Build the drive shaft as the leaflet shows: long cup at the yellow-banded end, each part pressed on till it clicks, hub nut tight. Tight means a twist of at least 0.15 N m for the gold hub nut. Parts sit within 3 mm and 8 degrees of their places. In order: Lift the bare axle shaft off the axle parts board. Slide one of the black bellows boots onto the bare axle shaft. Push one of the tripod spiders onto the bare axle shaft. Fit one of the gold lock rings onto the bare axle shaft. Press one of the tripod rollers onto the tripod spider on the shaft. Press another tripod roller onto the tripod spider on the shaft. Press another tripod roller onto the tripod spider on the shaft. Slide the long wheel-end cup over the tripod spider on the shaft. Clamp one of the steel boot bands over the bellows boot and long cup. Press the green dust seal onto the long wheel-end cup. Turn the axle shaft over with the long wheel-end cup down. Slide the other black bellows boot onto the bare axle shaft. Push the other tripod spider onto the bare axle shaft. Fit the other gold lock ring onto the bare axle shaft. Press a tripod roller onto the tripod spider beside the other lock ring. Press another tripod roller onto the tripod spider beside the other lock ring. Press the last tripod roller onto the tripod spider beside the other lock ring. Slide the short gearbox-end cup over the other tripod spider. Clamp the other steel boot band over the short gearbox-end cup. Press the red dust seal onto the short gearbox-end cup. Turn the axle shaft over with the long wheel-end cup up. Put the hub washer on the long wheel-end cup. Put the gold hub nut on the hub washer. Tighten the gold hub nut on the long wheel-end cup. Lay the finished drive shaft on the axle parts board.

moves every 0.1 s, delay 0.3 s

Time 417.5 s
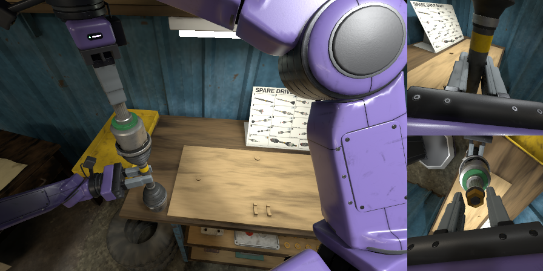C545 R458549326499600502436498577036e535519298 L461619328597500525525501403025e382569250 E477545

R501499497
hold
hold
R502499497
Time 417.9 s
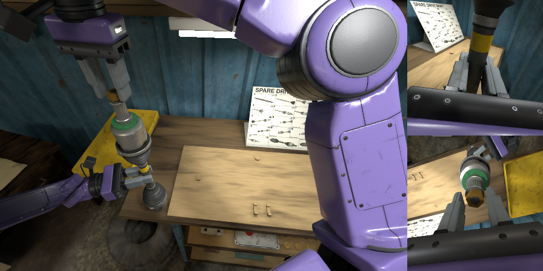C545 R458549326499600501401499515036e535520299 L461619328597500525525501403025e382569250 E477545

R502499497500500501464
hold
hold
hold
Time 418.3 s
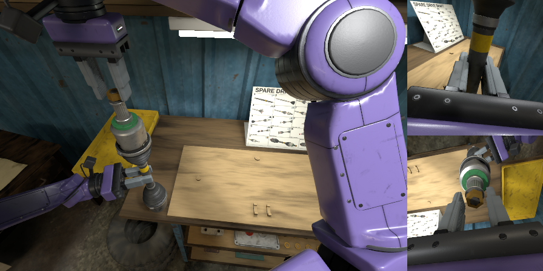C545 R458549326499600501400499509036e535520299 L461619328597500525525501403025e382569250 E477545

R501499497500512500500
R501499497500534500500
R501499497500554500500e499497495
R502499497500564501500
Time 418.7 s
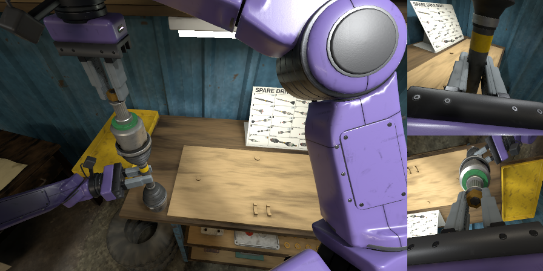C545 R458549326498600501400498509023e535520300 L461619328597500525525501403025e382569250 E477545

R502499497500567501500
R502499497500567500500
R502499497499568500500
R502499497499568500500
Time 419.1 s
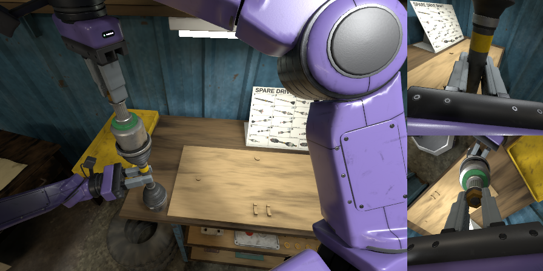C545 R458549326499600501425498566023e535519299 L461619328597500525525501403025e382570250 E477545

R502499496499568500500
R502499496499567500500e497497493
R502499496499567500500
R502499496499567500500
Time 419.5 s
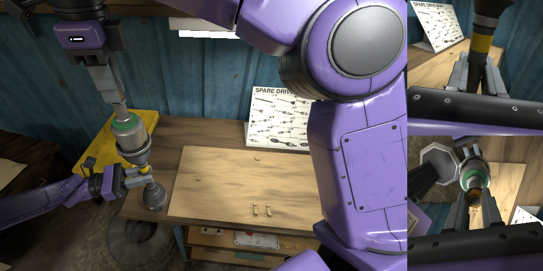C545 R458549326499600502487498599023e535519298 L461619327597500525525501403025e382570250 E477545

R502498496499568500500
R502498497499568501500
R502498497499568501500
R502498496499567500500
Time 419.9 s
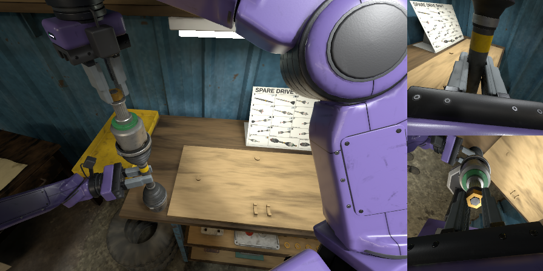C545 R458549326499600501571500570023e534517296 L461619327597500525525502403025e382569250 E477545

R501498496499567500500
R501498496499567501500e497496492
R502498496499568501500
R502498496499568501500
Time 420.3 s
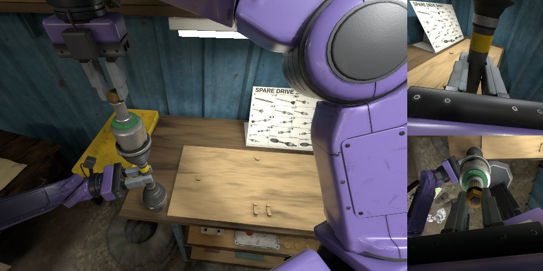C545 R458549326499600501600501496023e534517294 L461619327597500525525501403025e382569250 E477545

R502498496499568501500
R502498497499568501500
R502498497499567501500
R501498497499567501500
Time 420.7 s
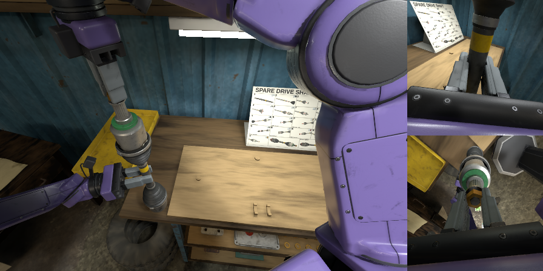C545 R458549326499600501565501424023e534515292 L461618327597500525525502403025e382569250 E477545

R501498496499567501500
R501498496499568501500e494495487
R502498496499556501500
R502498497499534501500
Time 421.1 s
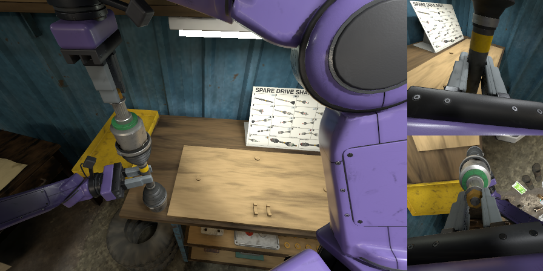C545 R458549326499600501488501401023e533514289 L461618327597500525525501403025e382569250 E477545

hold
hold
hold
R501498496500500500500
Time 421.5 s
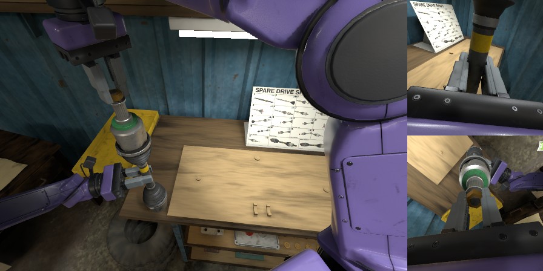C545 R458549326498600501436500423023e532513285 L461619328597500525525502403025e382569250 E477545

hold
hold
R502498497500500500513
hold
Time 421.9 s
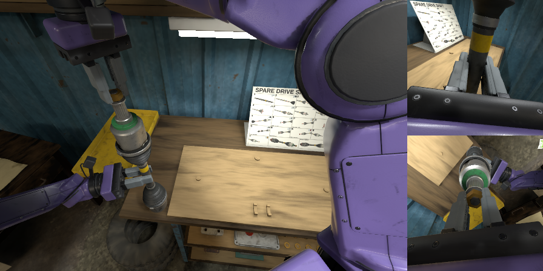C545 R458549326498600501434500425023e531513285 L461619327597500525525501403025e382569250 E477545

hold
hold
R501499497500488500500
R501499497500466500500
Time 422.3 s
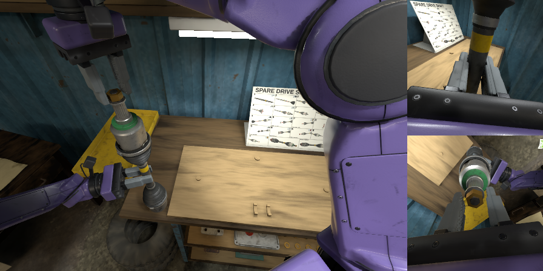C545 R458549326499600501434500425036e531513285 L461619328597500525525501403025e382569250 E477545

R502498497501447500500
R502498497501437500500
R502498497501435499500
R502499497501434499500
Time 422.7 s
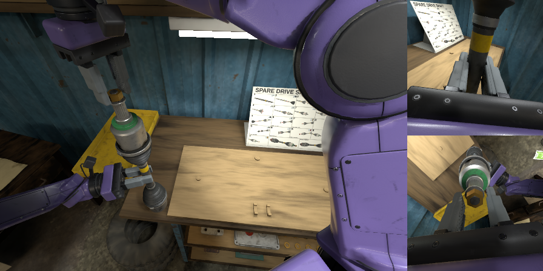C545 R458549326498600501453500412036e532513286 L461619328597500525525502403025e382569250 E477545

R501499497502434499500
R501499497502434500500
R501499497501434500500
R502498497501434499500
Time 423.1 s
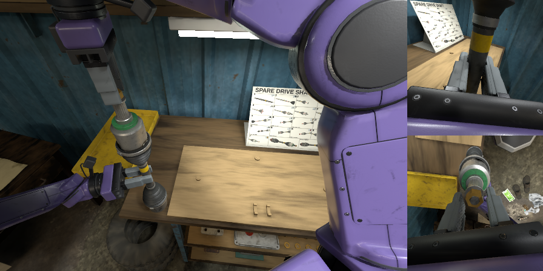C545 R458549326499600500529501404036e533515290 L461619328597500525525501403025e382569250 E477545

R502499497501434499500
R501498497502434500500e501501503
R501499497501434500500
R501499496501434500500
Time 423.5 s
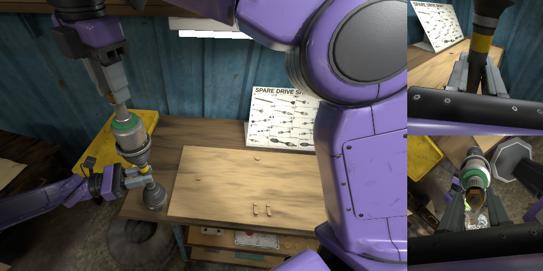C545 R458549326499600501584501446036e534516293 L461619328597500525525501403025e382569250 E477545

R502499497501434499500
R502498497502434499500
R501498497502434500500
R501498497501434500500
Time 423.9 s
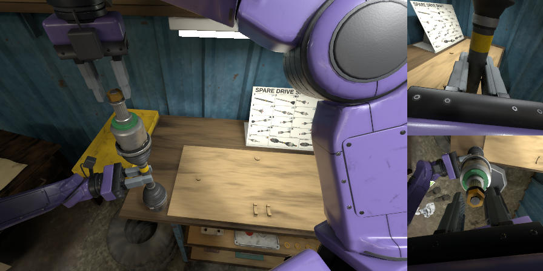C545 R458549326499600501594501533036e535517295 L461619328597500525525502403025e382569250 E477545

R501499497501434500500
R502499497501434499500
R502499497502434499500
R502499497501434499500
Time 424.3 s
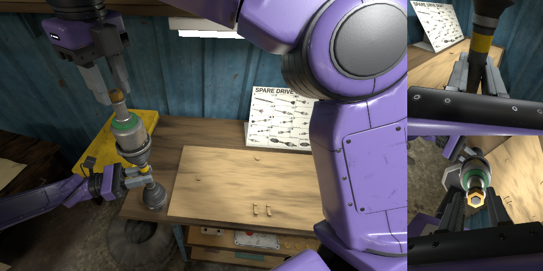C545 R458549325498600501541500591036e535518297 L461619328597500525525501403025e382569250 E477545

R501499497501434500500
R501498497501434500500
R501498497501434500500
R502498497501434499500
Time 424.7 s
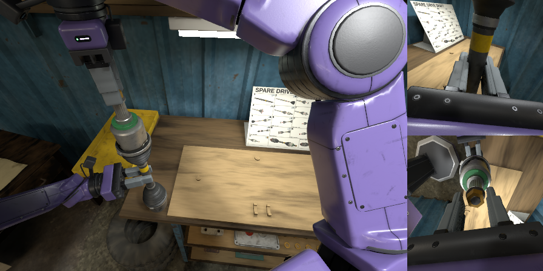C545 R458549326499600501463498593036e535519298 L461619328597500525525501403025e382569250 E477545

R502499497501446499500
R502500497501467500500
R501500497
hold
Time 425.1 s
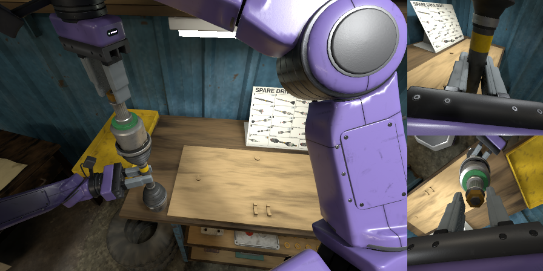C545 R458549326498600501408498538036e535520300 L461619328597500525525501403025e382569250 E477545

hold
hold
R502499497500500500464
hold
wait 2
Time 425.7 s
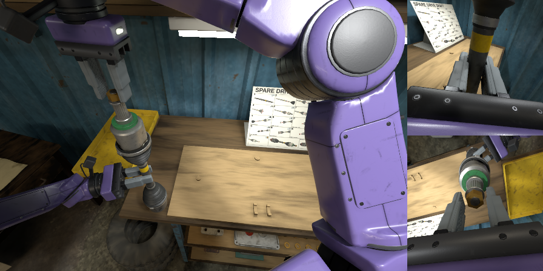C545 R458549326498600501402498520036e536520300 L461619328597500525525501403025e382569250 E477545

R501499497500512500500e499497496
R501499497500534500500
R501499497500553500500
R501499497500563500500
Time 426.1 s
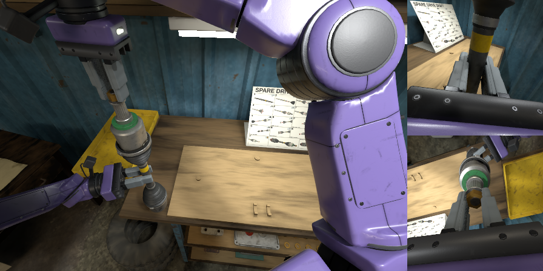C545 R458549326498600501402498519023e536520300 L461619328597500525525501403025e382569250 E477545

R502499497499565501500
R502499497499566501500
R502499497499566501500
R502498496499566501500
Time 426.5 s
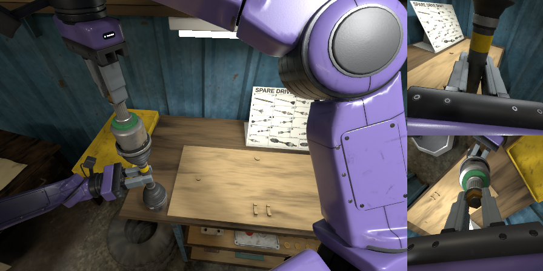C545 R458549326498600501425498566023e536519299 L461619328597500525525501403025e382569250 E477545

R501498496499566501500
R501498496498566501500e498497494
R502498497498566501500
R502498497498566501500
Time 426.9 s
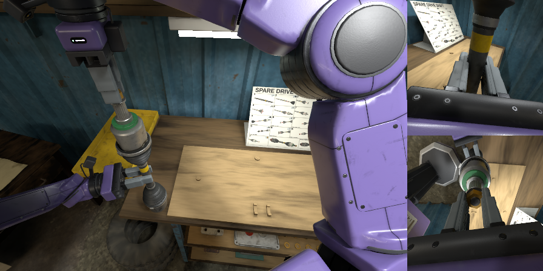C545 R458549326498600502495498600023e536519298 L461619328597500525525501403025e382569250 E477545

R502498497498566501500
R502498496498566501500
R501498496499566501500
R501498496499566501500
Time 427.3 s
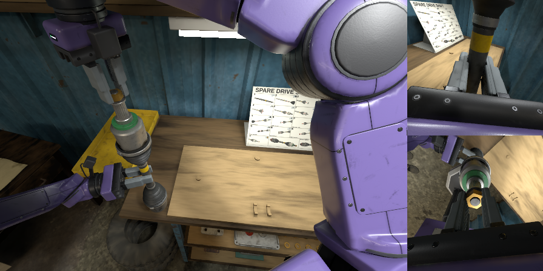C545 R458549326499600502568500573023e535517296 L461619328597500525525502403025e382569250 E477545

R501498496499566501500e498496493
R502498496499566501500e498495492
R502498497499566502500e498496492
R502498496499566502500
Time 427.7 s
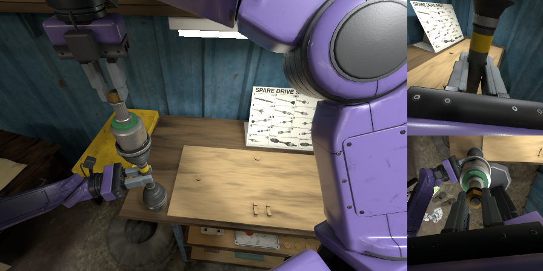C545 R458549326499600502599501511023e534517295 L461619327597500525525502403025e382569250 E477545

R502498497499566502500
R501498497499566501500
R501498497499566501500
R501498497499566502500
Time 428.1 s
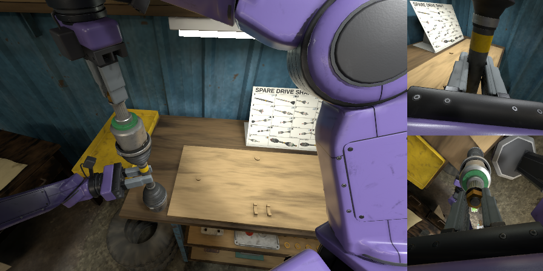C545 R458549326499600502570502429023e534515292 L461618327597500525525502403025e382569250 E477545

R501498496499566502500
R502498496499566502500e497495488
R501498497499554501500e496496489
R501498497499532501500
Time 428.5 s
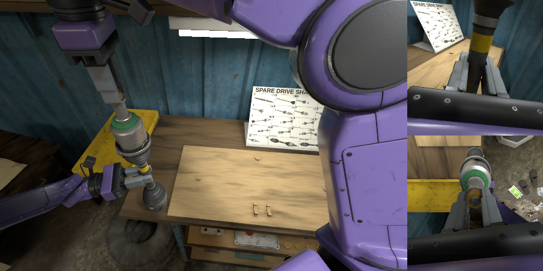C545 R458549326499600501507501400023e533514289 L461618327597500525525501403025e382569250 E477545

R501497497500513501500
hold
hold
hold
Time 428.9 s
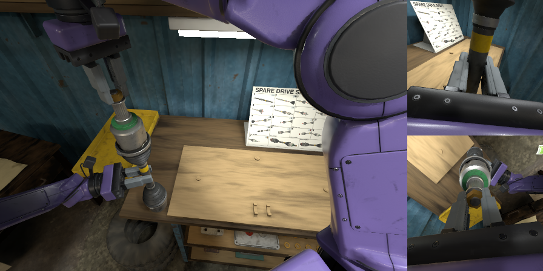C545 R458550326499600501437500423023e531513286 L461619328597500525525501403025e382569250 E477545

R501497497500500501513
hold
hold
hold
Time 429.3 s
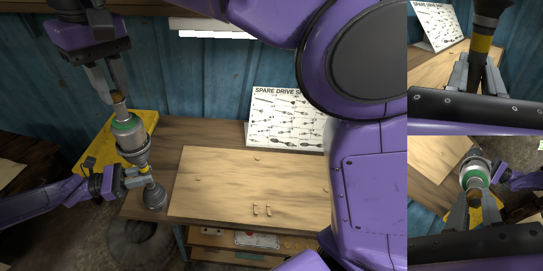C545 R458550326499600501435500424023e532513286 L461619327597500525525501403025e382569250 E477545

R502500497500488500500
R502500497500467499500
R502499497501447499500
R502498497501437499500
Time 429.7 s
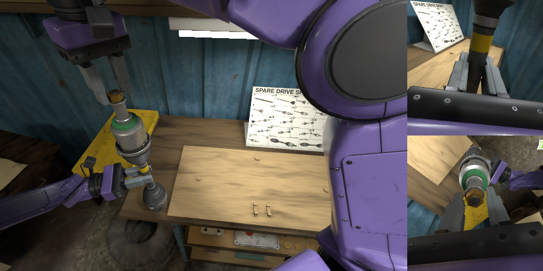C545 R458549326498600501434500424036e532513286 L461619328597500525525501403025e382569250 E477545

R502498497501434500500
R502499497501434500500
R501499497501434500500
R501499497501434499500
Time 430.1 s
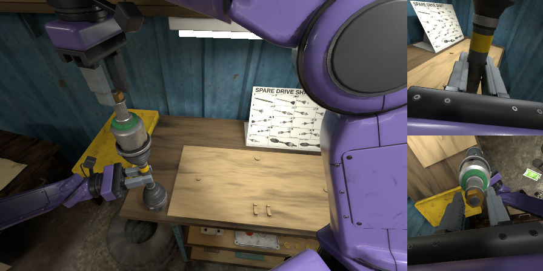C545 R458549325499600501481500402036e533514289 L461619328597500525525501403025e382569250 E477545

R501498497501434499500
R502499497501434499500
R502499497501434499500
R502499497501434500500
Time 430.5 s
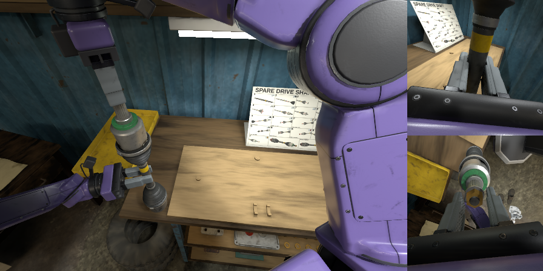C545 R458549326499600500557501418036e534516292 L461619328597500525525501403025e382569250 E477545

R502499497501434500500e500501502
R501498497501434500500
R501498497501434499500
R501498497501434499500
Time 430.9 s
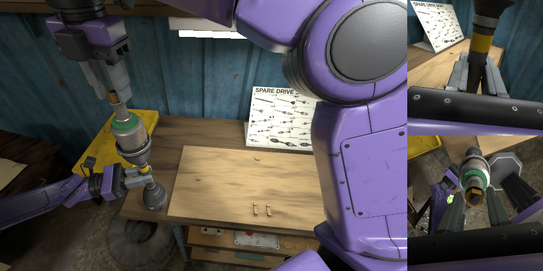C545 R458549326500600500599500485036e534517295 L461619328597500525525501403025e382569250 E477545

R501499497501434499500
R502499497501434500500
R502499497501434500500
R502498497501434500500
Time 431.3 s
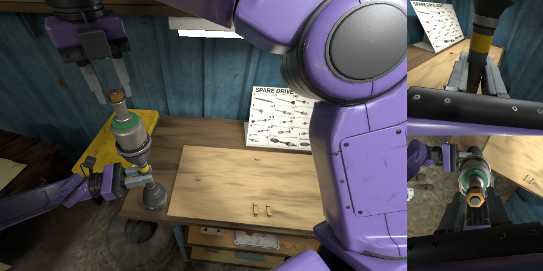C545 R458549326500600501579499561036e534517296 L461618328597500525525502403025e382569250 E477545

R501498497501434499500
R501498497501434499500
R501499497501434499500
R501499497500434499500
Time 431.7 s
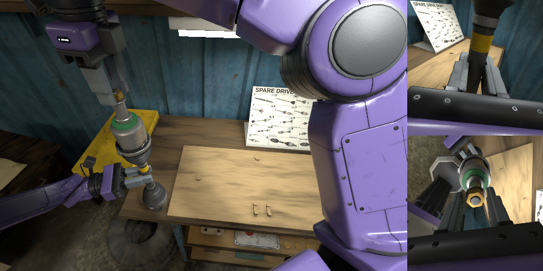C545 R458549326499600502511498599036e535518297 L461618328597500525525501403025e382569250 E477545

R502499498501434499500
R502499498501434499500
R502499497501446500500
R501499496500468500500
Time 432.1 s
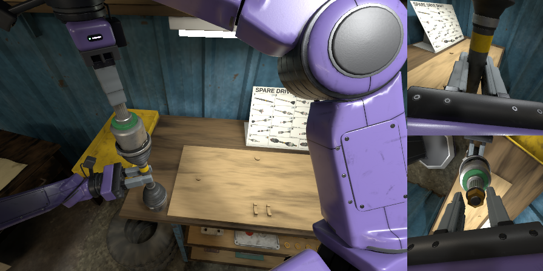C545 R458549325499600502436498577036e535519299 L461618328597500525525501403025e382569250 E477545

R501499497500487500500
hold
hold
hold
